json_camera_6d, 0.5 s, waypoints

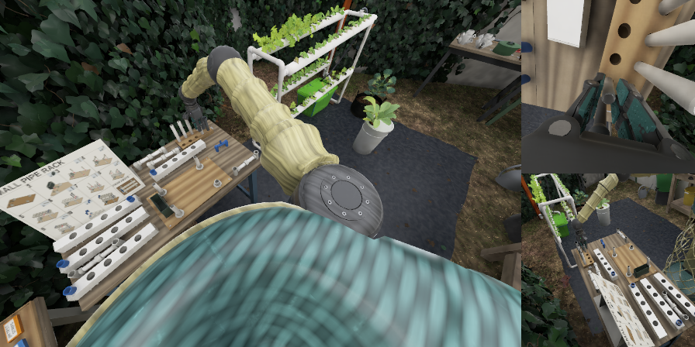R -393 -303 1123, 0 55 83, -72 -58 38, 22. Base. Camera 852, 0 -55 -83
{"arm": {"position": [-0.393, -0.303, 1.123], "rotation": [-0.698, 0.597, -0.397, -0.716, -0.583, 0.383], "gripper": 0.022}, "base": [0.000, 0.000, 0.000]}

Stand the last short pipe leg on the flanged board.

{"arm": {"position": [-0.393, -0.309, 1.113], "rotation": [-0.699, 0.597, -0.394, -0.715, -0.583, 0.385], "gripper": 0.000}, "base": [0.000, 0.000, -0.001]}
